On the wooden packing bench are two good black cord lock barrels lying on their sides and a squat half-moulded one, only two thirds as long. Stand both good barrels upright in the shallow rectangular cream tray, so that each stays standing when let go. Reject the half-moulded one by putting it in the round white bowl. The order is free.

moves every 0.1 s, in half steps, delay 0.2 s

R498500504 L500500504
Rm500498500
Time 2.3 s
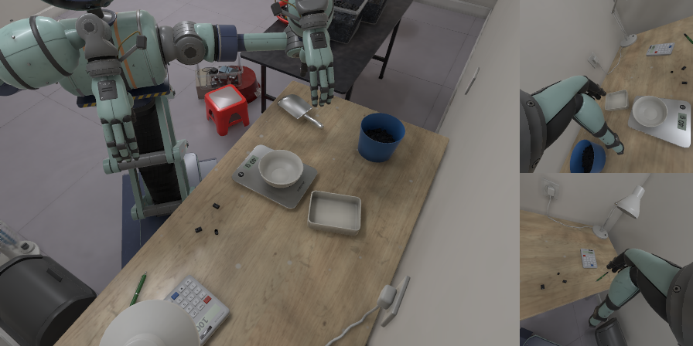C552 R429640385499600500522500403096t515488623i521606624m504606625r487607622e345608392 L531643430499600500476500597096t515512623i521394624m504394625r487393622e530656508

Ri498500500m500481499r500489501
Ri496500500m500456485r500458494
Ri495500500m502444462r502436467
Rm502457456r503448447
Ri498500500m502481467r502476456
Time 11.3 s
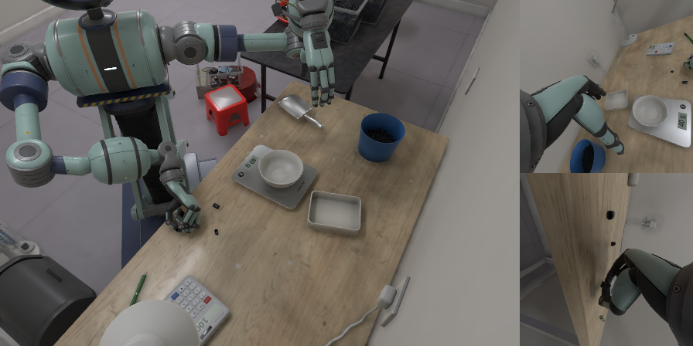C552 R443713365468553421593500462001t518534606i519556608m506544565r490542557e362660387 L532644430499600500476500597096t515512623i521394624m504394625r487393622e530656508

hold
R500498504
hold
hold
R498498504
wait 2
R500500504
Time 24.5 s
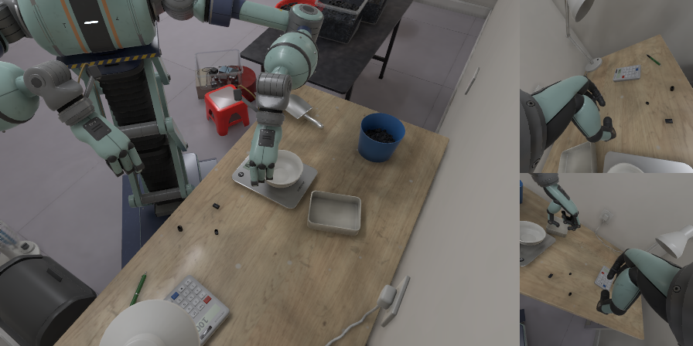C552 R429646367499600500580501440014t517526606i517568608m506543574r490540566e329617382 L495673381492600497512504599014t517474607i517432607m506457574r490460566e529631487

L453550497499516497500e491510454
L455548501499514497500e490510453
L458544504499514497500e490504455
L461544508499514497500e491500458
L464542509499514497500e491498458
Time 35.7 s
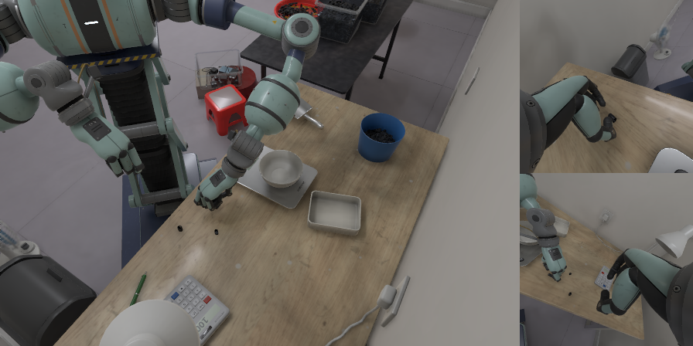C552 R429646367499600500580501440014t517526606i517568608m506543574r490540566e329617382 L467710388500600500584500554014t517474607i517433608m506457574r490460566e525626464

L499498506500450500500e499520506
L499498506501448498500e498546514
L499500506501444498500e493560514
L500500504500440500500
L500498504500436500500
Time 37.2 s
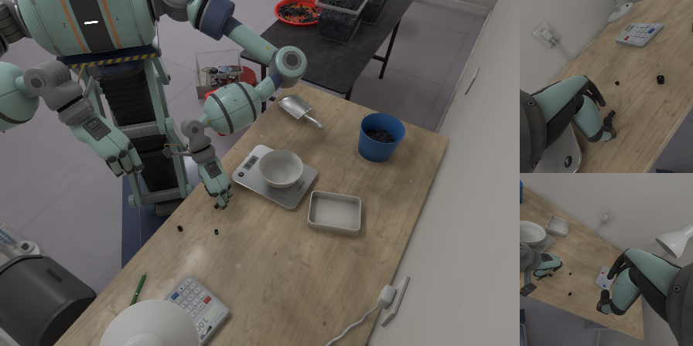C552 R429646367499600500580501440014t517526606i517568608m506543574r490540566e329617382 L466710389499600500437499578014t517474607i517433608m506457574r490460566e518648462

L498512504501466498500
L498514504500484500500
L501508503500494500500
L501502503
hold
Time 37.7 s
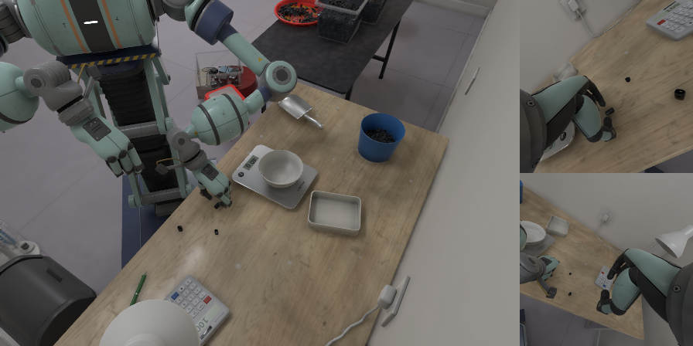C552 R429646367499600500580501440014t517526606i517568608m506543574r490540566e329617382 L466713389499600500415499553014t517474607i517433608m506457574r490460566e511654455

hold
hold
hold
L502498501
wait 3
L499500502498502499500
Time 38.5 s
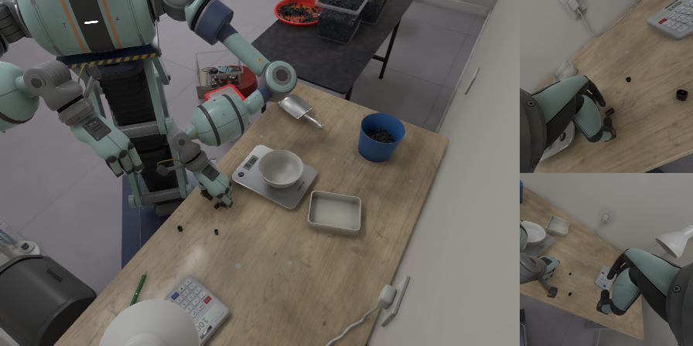C552 R429646367499600500580501440014t517526606i517568608m506543574r490540566e329617382 L467713389500600501415499553014t517474607i517433608m506457574r490460566e510654455

L502502501498504499500
L504504502498504499500
L504508502500504500500
L504510502500504500500
L502510501e496498489
L501508503
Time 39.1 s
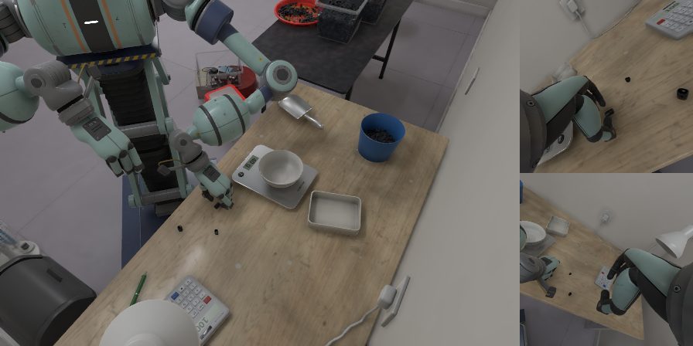C552 R429646367499600500580501440014t517526606i517568608m506543574r490540566e329617382 L467715389500600500416500555014t517474607i517433608m506457574r490460566e511654456

L499506502
L499506502
L499508502
L501508503
L498498504
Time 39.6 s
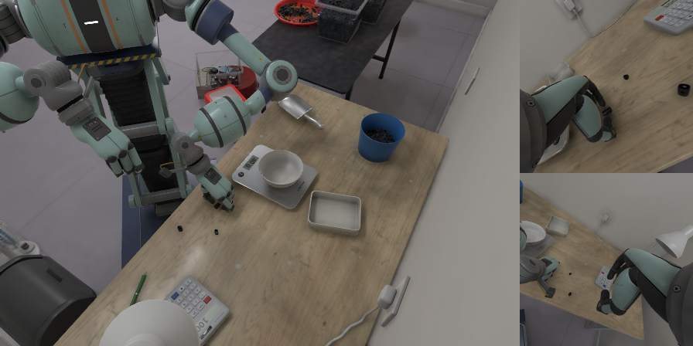C552 R429646367499600500580501440014t517526606i517568608m506543574r490540566e329617382 L468717389500600500417500556014t517474607i517433608m506457574r490460566e511654456

R499500502 Li500499501
L499498502
hold
hold
hold
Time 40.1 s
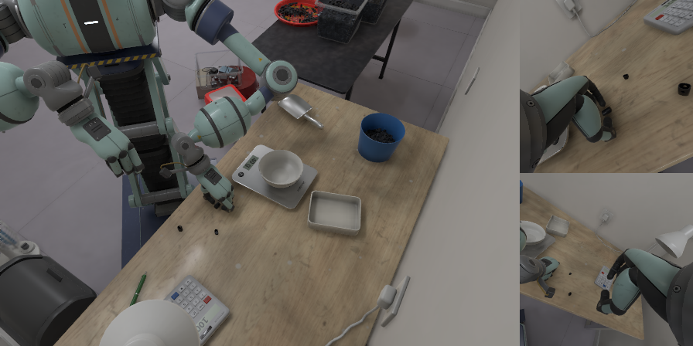C552 R429646367499600500580501440014t517526606i517568608m506543574r490540566e329617382 L468717389500600500417500556014t517474607i518433608m506457574r490460566e511654456

Lt500498500i500502500
L497498501t500495500i500505500
L496498500
Li500505500
Lt500498500i500505500
Li501505500
Lt500498500i501505500
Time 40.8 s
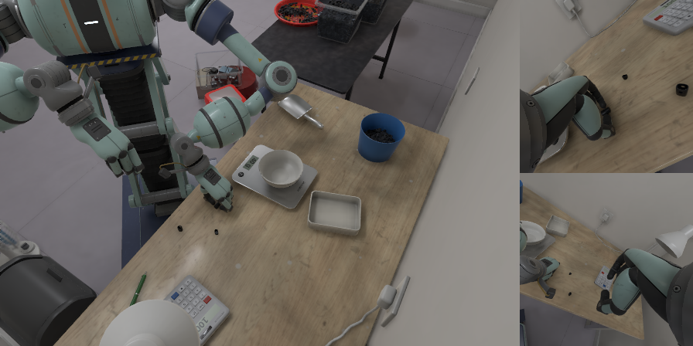C552 R429646367499600500580501440014t517526606i517568608m506543574r490540566e329617382 L467717388500600500417500556007t517469607i518437608m506457574r490460566e511654455

Lt500497500i501505500
Lt500496500i500505500
Lt501500499i500502499
Lt501498497i501503497m500500497r500500498
Li501503497r500500497
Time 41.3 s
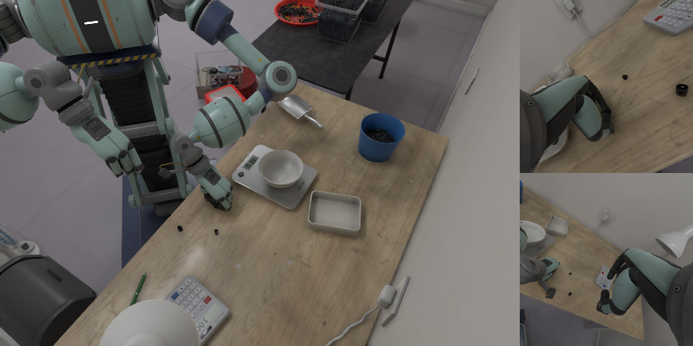C552 R429646367499600500580501440014t517526606i517568608m506543574r490540566e329617382 L467717388500600500417500556002t517467607i519443609m506457574r490460566e511654455

Lt500495498i501504498m500500497
Lm500500497r500500497
L499492502504506497500t500497500m500500497r500500497
L499488502507516495500m500500497
L499486502511532490500m500500497r500500497
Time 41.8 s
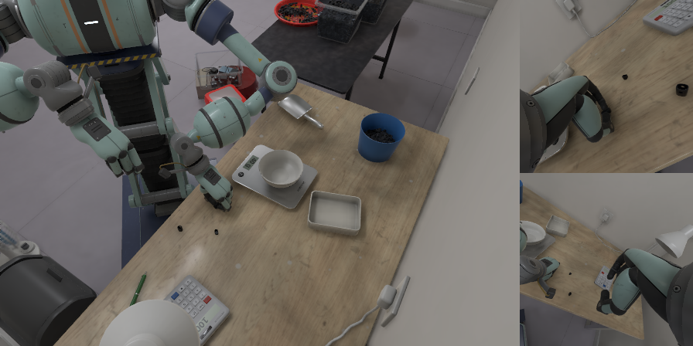C552 R429646367499600500580501440014t517526606i517568608m506543574r490540566e329617382 L467717388500600500417500556001t518466606i519444608m507457570r490460563e511654455

L499490502516546485500
L500492500519556480500m500500497r500499498
L500494500518558477500e502474481
L497496501514560476500
L497496501512560475500m500499499r500499499
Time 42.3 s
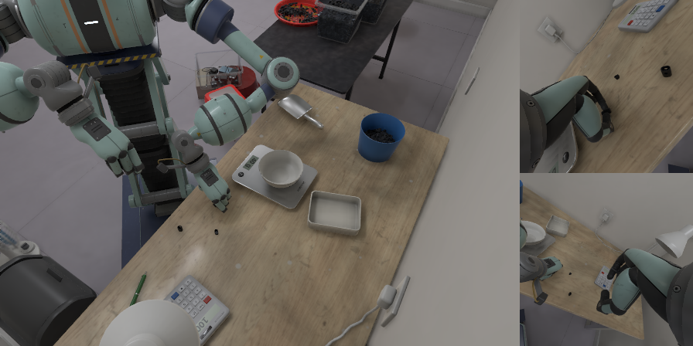C552 R429646367499600500580501440014t517526606i517568608m506543574r490540566e329617382 L468715388513599509439501579001t518466606i519444608m507457566r490460559e512650454

L499496502509560471500
L499496502505558471500e503480490
L498498504502558472500
L498498504501560471500
L498498504496560471500
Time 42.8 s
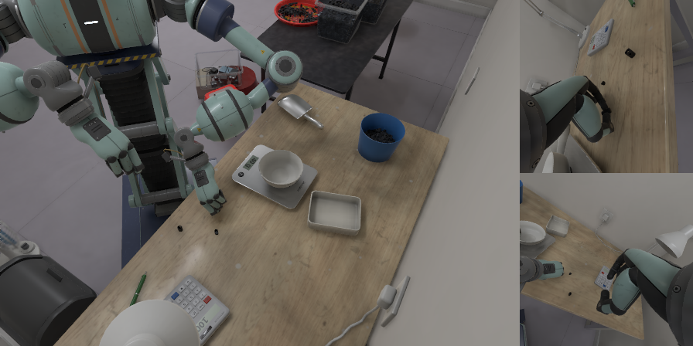C552 R429646367499600500580501440014t517526606i517568608m506543574r490540566e329617382 L468714388541591504489501599001t518466606i519444608m507456564r490458557e515644453

L499498502492560470500e511484510
L498500504489558472500
L498500504488558474500
L498500504485560475500
L501500503482560478500e517482528
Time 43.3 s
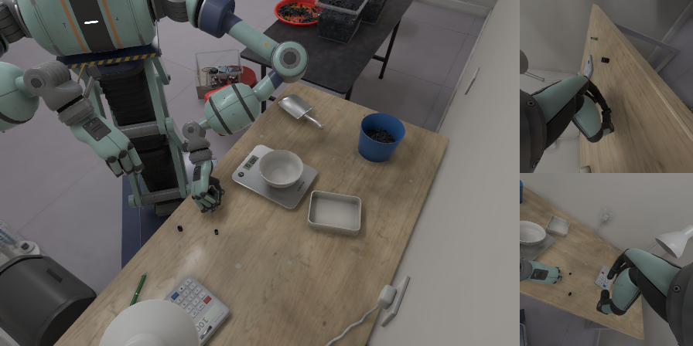C552 R429646367499600500580501440014t517526606i517568608m506543574r490540566e329617382 L469713387558576471543501590001t518466606i519444608m507456564r490458557e519639458

L500500504480554481500
L501500503481548484500
L500502504486538489500
L500502504490526493500
L499500502495514497500
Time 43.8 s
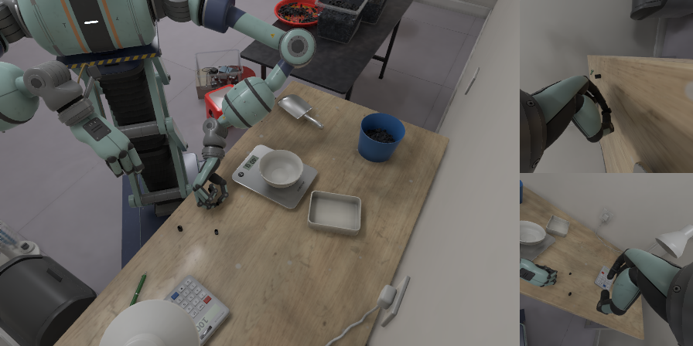C552 R429646367499600500580501440014t517526606i517568608m506543574r490540566e329617382 L468713386547558433582500558001t518466606i519444608m507456564r490458557e524636468

hold
L499498502
hold
hold
L497500505
L497504507
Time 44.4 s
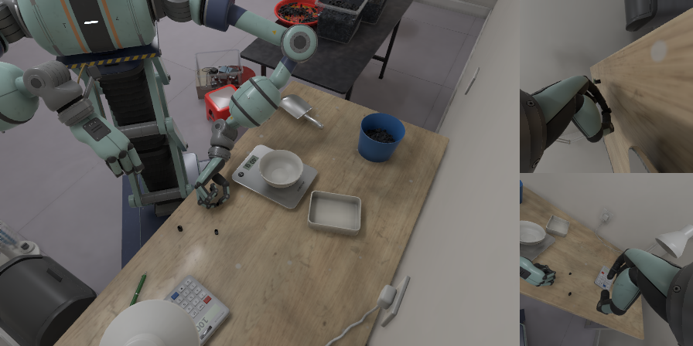C552 R429646367499600500580501440014t517526606i517568608m506543574r490540566e329617382 L468713385540553425588500547001t518466606i519444608m507456564r490458557e525636472

L497504507
L497504507
L497504507
L497506507
L497506507
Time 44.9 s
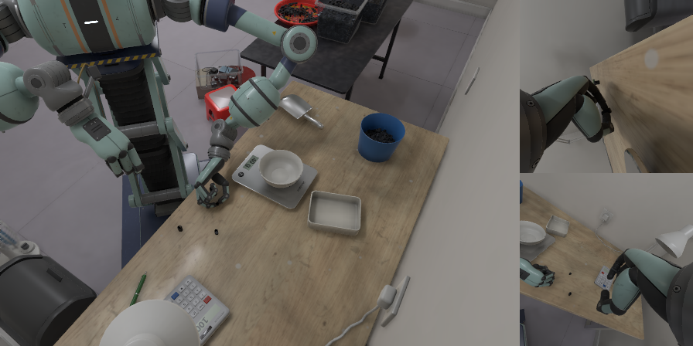C552 R429646367499600500580501440014t517526606i517568608m506543574r490540566e329617382 L467714386540553425588500547001t518466606i519444608m507456564r490458557e525636472

L496506509
L500496500
hold
hold
R498498504
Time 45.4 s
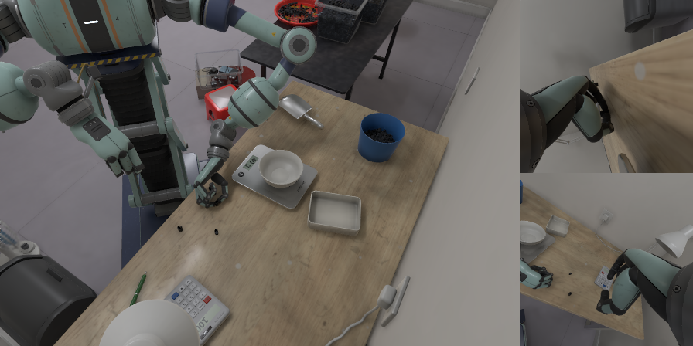C552 R429646367499600500580501440014t517526606i517568608m506543574r490540566e329617382 L467715387540553425588500547001t518466606i519444608m507456564r490458557e525637472

Li500505497r500499500
hold
L501500503t500498499i500503498
Lt500499500i501501500r500501500
Lt500501500i501500500
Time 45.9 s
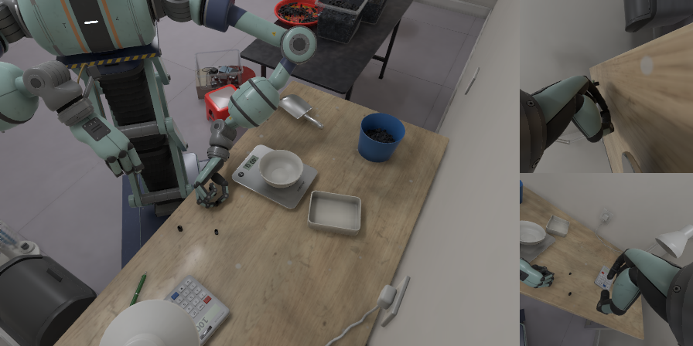C552 R428646367499600500580501440014t517526606i517568608m506543574r490540566e328617382 L467714387540553425588500547001t518466606i518444608m507456564r490457557e525637472

Li501499500
Lt500502500i500498500
hold
Lt500504500i499494500m500501503r500500502
Lt499507500i498492499m500501506r500501505
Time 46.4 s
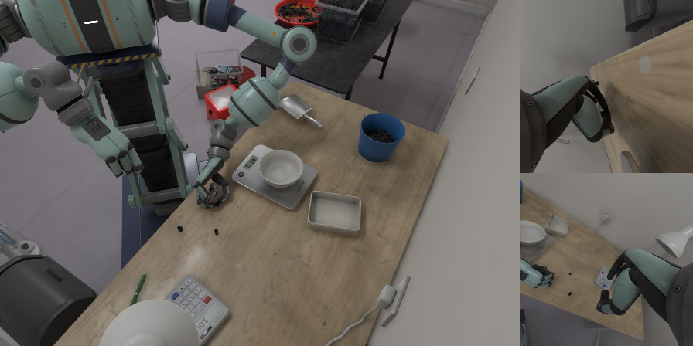C552 R428646367499600500580501440014t517526606i517568608m506543574r490540566e328617382 L467714387540553425588500547003t518467606i519443608m507456564r490458557e525637472

Lt499507501i498492499m500501507r500501506
Lt500503500m500500506r500501506
Lm500500504
Li500499500m500500503r500500503
L499496502504496502500
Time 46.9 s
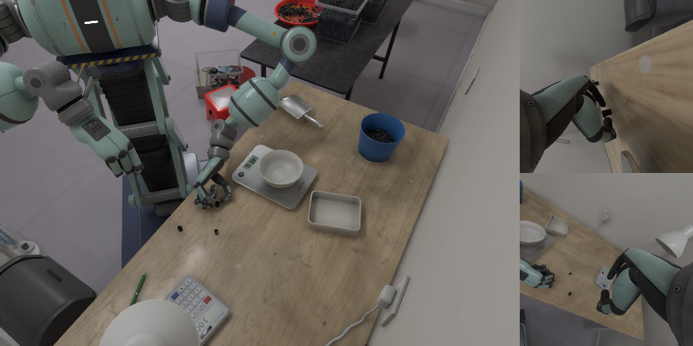C552 R428646367499600500580501440014t517526606i517568608m506543574r490540566e328617382 L467714387540553425588500547015t517475607i517433608m507457571r490460563e525637472

L499492502509486504500
L500488500517474511500
L498486499527460522500
L498486499533450529500
L499488502533444534500e485486448
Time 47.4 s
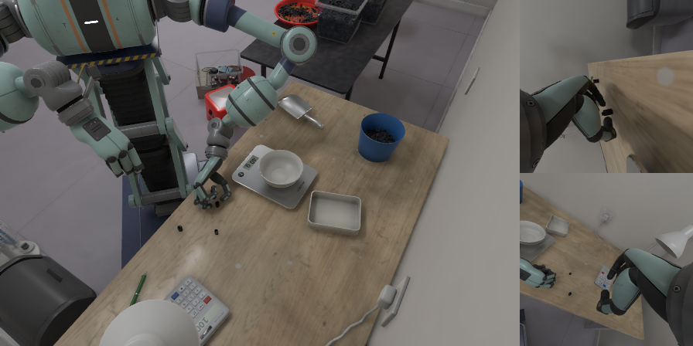C552 R428646367499600500580501440014t517526606i517568608m506543574r490540566e328617382 L468713387545559433583500556014t517474606i517432608m507457574r490460566e525636470

L499492502531442537500
L502496501525444541500
L502500501521444544500
L503504504517444544500
L501504503511444545500e495504491
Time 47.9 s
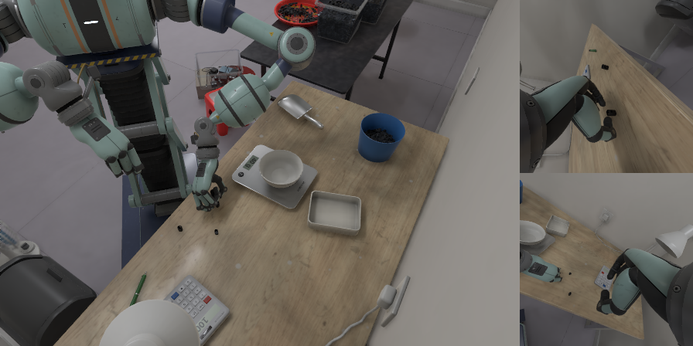C552 R428646367499600500580501440014t517526606i517568608m506543574r490540566e328617382 L468712388543587477546501589014t517474606i517432608m507457574r490460566e523633462

L504508502507448546500
L504510502502452541500
L503510504500462531500
L500508504499476520500
L498504504497488510500
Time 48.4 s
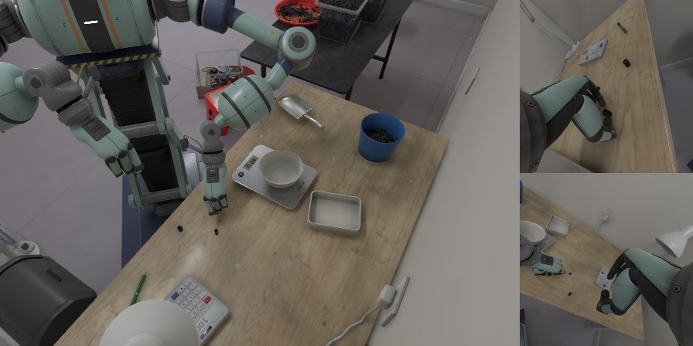C552 R428646367499600500580501440014t517526606i517568608m506543574r490540566e328617382 L467715388509600500499500600014t517474606i517432608m507457574r490460566e523635464

hold
L499498502500500500500
hold
hold
L498500504500490500500
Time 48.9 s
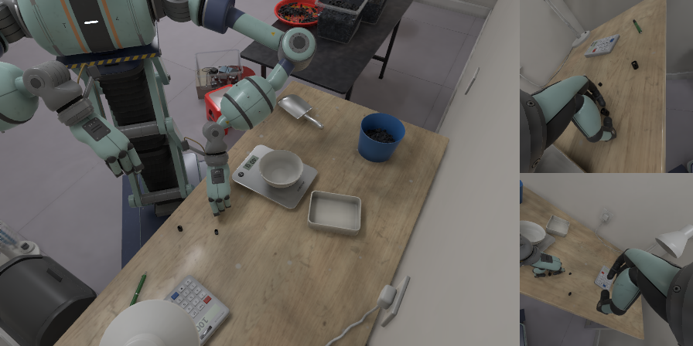C552 R428646367499600500580501440014t517526606i517568608m506543574r490540566e328617382 L467716389499600500487500599014t517474606i517432608m507457574r490460566e523636466

L500500504498478499500
L498500504499464497500
L500500504501454498500
L498500504500446500500e472524453
L500498504500442500500
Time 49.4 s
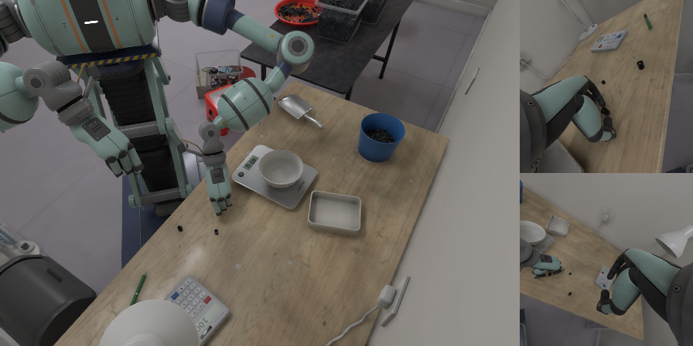C552 R428646367499600500580501440014t517526606i517568608m506543574r490540566e328617382 L467716389500600500472500596014t517474606i517432608m507457574r490460566e522639464

L501498503501444498500
L500500504501450498500
L498498504501462498500
L499498502501476498500
L499498502501488498500
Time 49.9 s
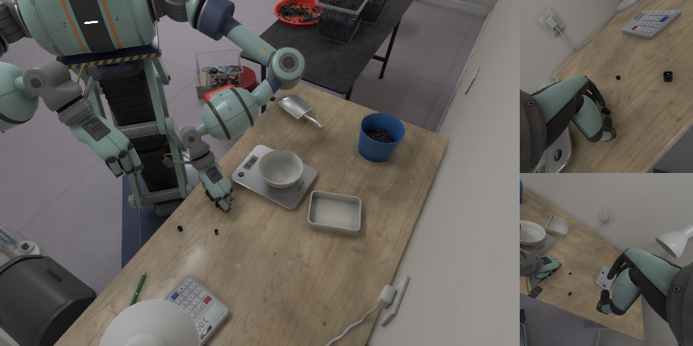C552 R428646367499600500580501440014t517526606i517568608m506543574r490540566e328617382 L467716389500600500430500572014t517474606i517432608m507457574r490460566e516645456

hold
hold
hold
L497500501499500502500t500496500i500503500
Lt500495500i500505500
L499500502497500501500
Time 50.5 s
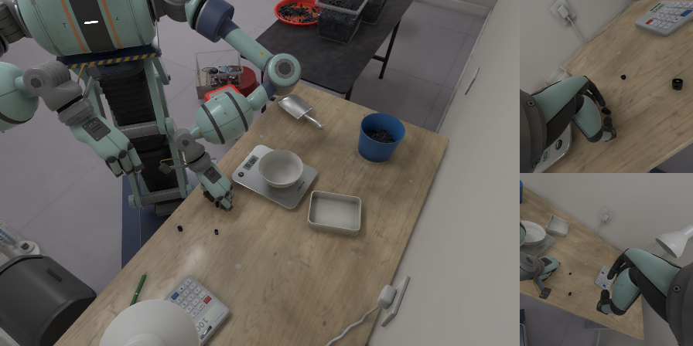C552 R428646367499600500580501440014t517526606i517568608m506543574r490540566e328617382 L467716389501600501422500563014t517474606i517432608m507457574r490460566e513647454

L499500502i501505500
Lt500498500i501505500
Li501505500
Lt500498500i500505500
Lt500497500i500505500
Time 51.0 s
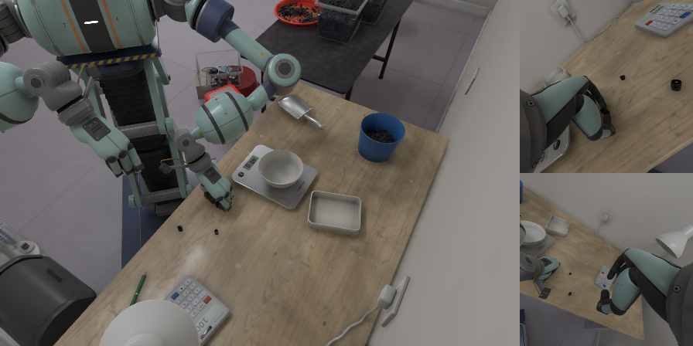C552 R428646367499600500580501440014t517526606i517568608m506543574r490540566e328617382 L467716389500600499422500563006t517469606i518439608m507457574r490460566e513647454

Lt500496500i500505500
Li500503500
Lt500499499i500502499r500500499
Lt501498497i501503497m500500497r500500497
hold
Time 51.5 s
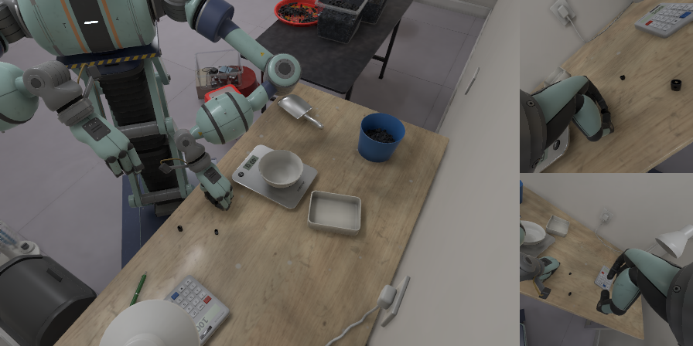C552 R428646367499600500580501440014t517526606i517568608m506543574r490540566e328617382 L467716389500600499422500563000t517466607i518444609m507457574r490460566e513647454

Lt501495498i501505498m500500497r500500497e495482478
Lt500496499m500500497r500500497e496464467
Lm500500497e494458462
Lm500500497r500500497e491460463
L499498502e492460465
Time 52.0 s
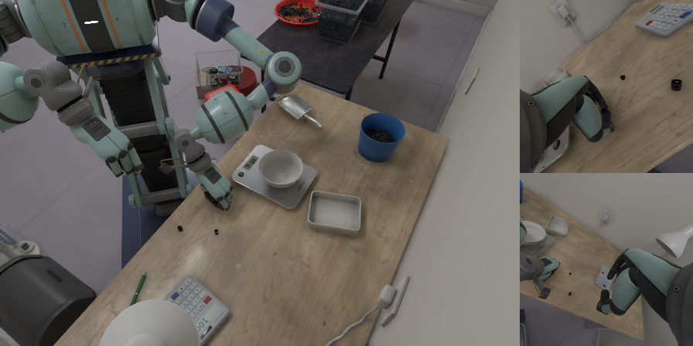C552 R428646367499600500580501440014t517526606i517568608m506543574r490540566e328617382 L467716389500600499422500563000t518466606i519445608m507457570r490459562e514644451

L499498502m500500497r500499497e487460463
Le485458462
Le486468469
Li501505497m500499498r500499499
hold
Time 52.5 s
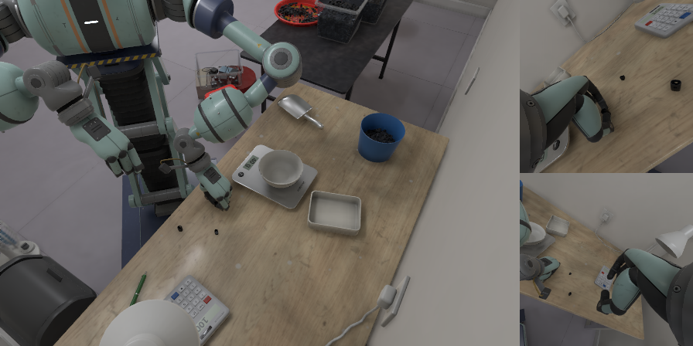C552 R428646367499600500580501440014t517526606i517568608m506543574r490540566e328617382 L467716389500600499422500563000t518466606i519445609m507457566r490459558e513632444

hold
L505480503500498500500
L516460499500496500500
L550448493500492500500e520464519
L586448488502486501500
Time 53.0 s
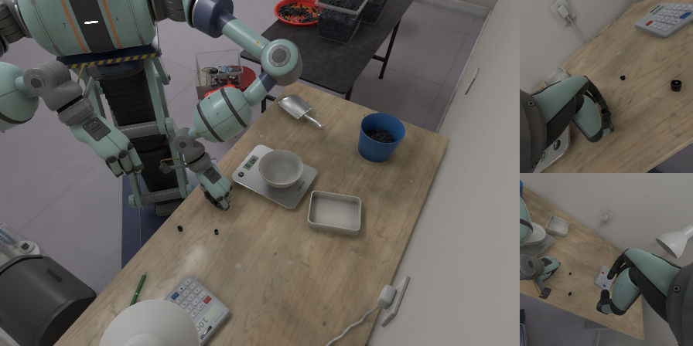C552 R429646367499600500580501440014t517526606i517568608m506543574r490540566e328617382 L467715389500600500422500563000t518466606i519445608m507456564r490458557e513629443

L615456482500480500500
L627470481500478500500
L632480480500476500500e518482531
L630486479500476500500e508486515
L633492478500476500500e505496509
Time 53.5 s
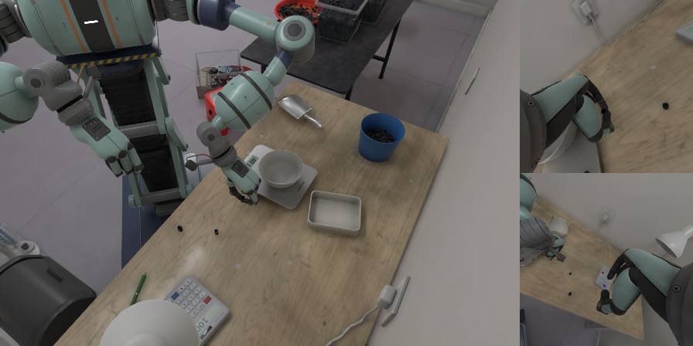C552 R429646367499600500580501440014t517526606i517568608m506543574r490540566e328617382 L491704384500600500414500551000t518466606i519445608m507456564r490458557e522621455

L635498479500476500500e498502495
L631504481498478499500e492510480
L630506479499478497500
L617516483501480498500
L598524485500482500500
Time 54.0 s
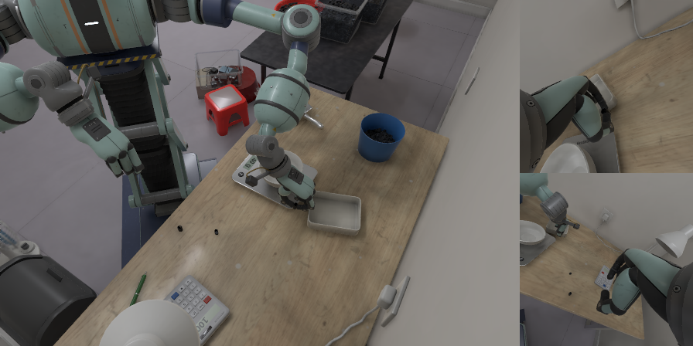C552 R428646367499600500580501440014t517526606i517568608m506543574r490540566e328617382 L526703377499600500405499531000t518466606i519445608m507456564r490458557e525619461

L562526492498488499500
L521526499
L501516503
hold
hold
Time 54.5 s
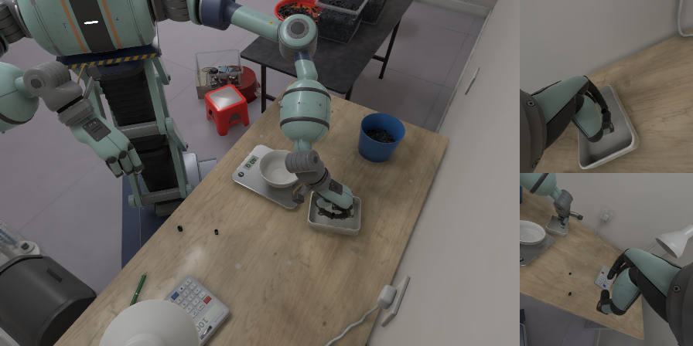C552 R429646367499600500580501440014t517526606i517568608m506543574r490540566e328617382 L548709373499600500402499519000t518466606i519445608m507456564r490458557e522623457

hold
L498500504
L496504503
L493506501
L493506501
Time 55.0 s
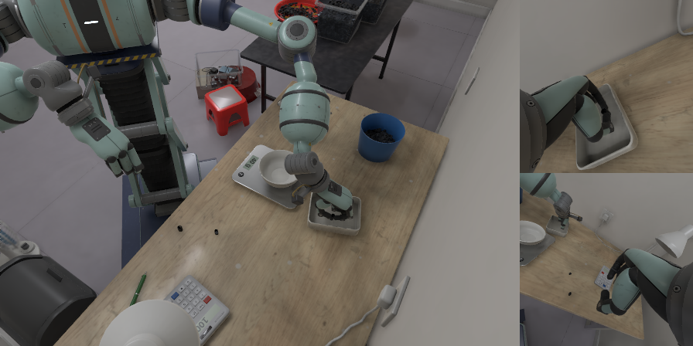C552 R428646367499600500580501440014t517526606i517568608m506543574r490540566e328617382 L548709373500600500402500519000t518466606i519445608m507456564r490458557e522623457

L493508501
L496508503
L498508504
L498508504
L498508504
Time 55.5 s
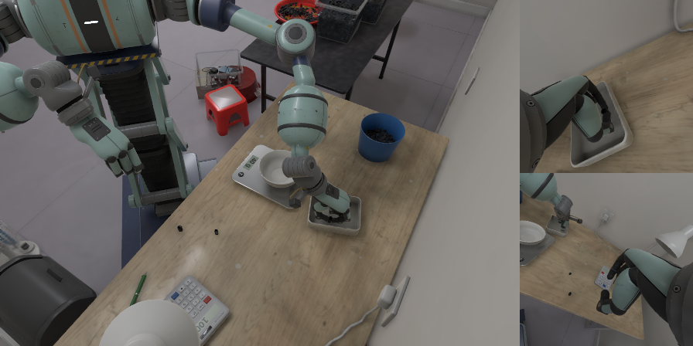C552 R428646367499600500580501440014t517526606i517568608m506543574r490540566e328617382 L546712372500600500402500519000t518466606i519445608m507456564r490458557e521625455

L498506504
L498506504
L498508504e482512469
L497508505e482510469
L498506504
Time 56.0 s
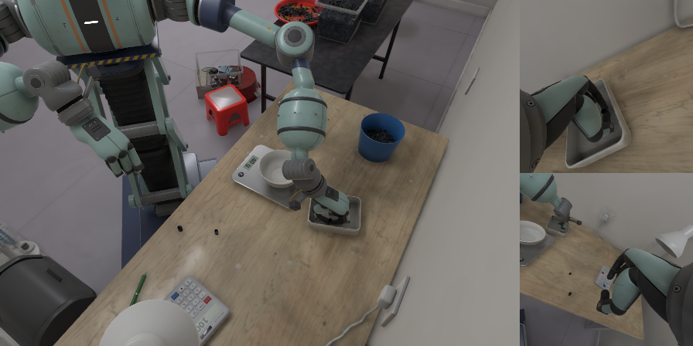C552 R428646367499600500580501440014t517526606i517568608m506543574r490540566e328617382 L546714372500600500402500519000t518466606i519445608m507456564r490458557e521626455

R498500504 L498496504
hold
hold
hold
hold
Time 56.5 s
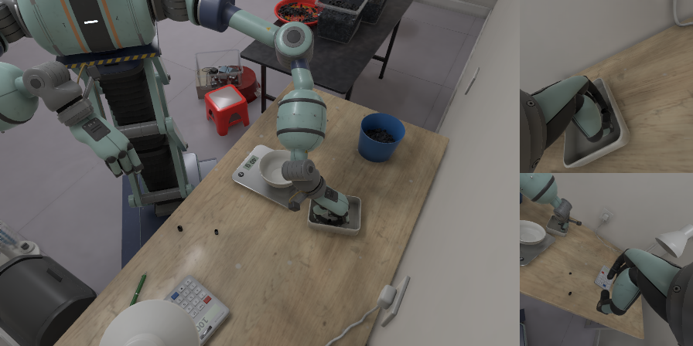C552 R428646367499600500580501440014t517526606i517568608m506543574r490540566e328617382 L546715372500600500402500519000t518466606i519445608m507456564r490458557e520625454

hold
L500498504t500498499i500503498
Lt500499500i500501500
Lt500501500i500499500
hold
Lt500502500i500499500
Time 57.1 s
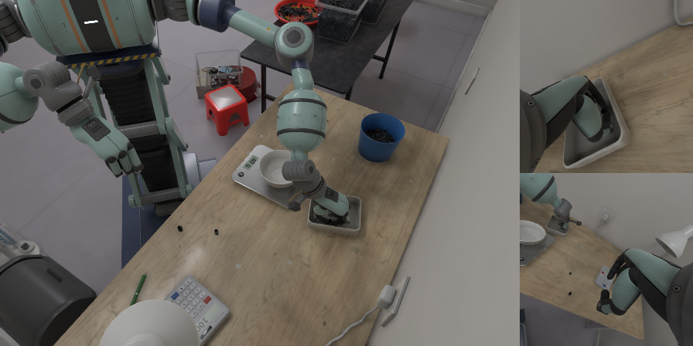C552 R428646367499600500580501440014t517526606i517568608m506543574r490540566e328617382 L546715372500600500402500519001t518466606i519445608m507456564r490458557e520626454

Li500499500
Lt500505501i500495500
Lt500507501i499490499m500501504r500501504
Lt500505500i499492499m500500506r500501505
Lt500501499m500500506r500502506
